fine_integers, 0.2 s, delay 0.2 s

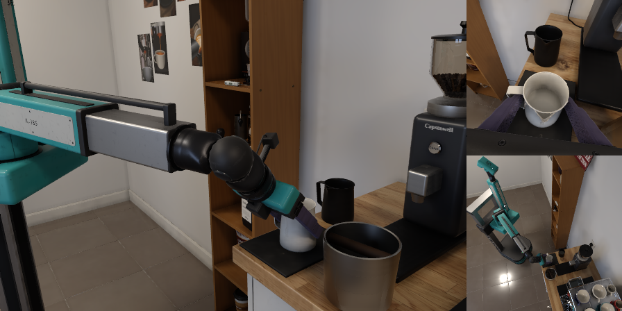R 819 -127 966, 41 57 -71, 80 -60 -2, 84. Camera 819 -875 1347, -17 94 -30, 99 17 -3
81873,-12670,96562,-23408,-11578,-9564,8393

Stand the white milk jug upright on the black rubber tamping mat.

81526,-13144,97173,-23401,-11575,-9579,8393
